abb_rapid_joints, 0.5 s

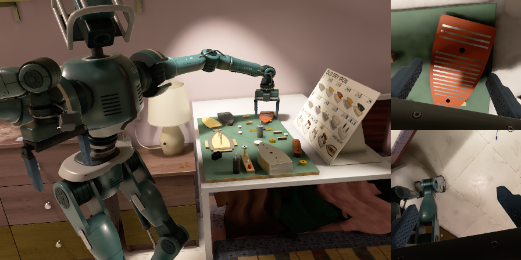R joints 10 107 10 123 -65 97 -145, 307 -370 275, 0 0 -100, 0 -100 0, 110. L joints 93 81 -123 40 -66 72 64, 307 747 41, 0 0 -100, 95 32 0, 90. Torso joints 388. Base. Camera 901 -714 603, -53 76 -38, 83 56 -6
T_ROB_R: MoveAbsJ [9.7,106.5,10.5,123.3,-65.0,97.3,-145.0], vmax, fine, tool0;
T_ROB_R: g_MoveTo 110.0;
T_ROB_L: MoveAbsJ [93.0,80.7,-122.9,40.1,-66.1,71.9,64.0], vmax, fine, tool0;
T_ROB_L: g_MoveTo 90.0;
Set_torso [387.8];
Set_base [0.0,0.0,0.0];

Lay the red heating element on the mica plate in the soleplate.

T_ROB_L: MoveAbsJ [91.8,80.4,-122.9,39.7,-65.0,71.2,63.2], vmax, fine, tool0;
T_ROB_L: g_MoveTo 67.0;
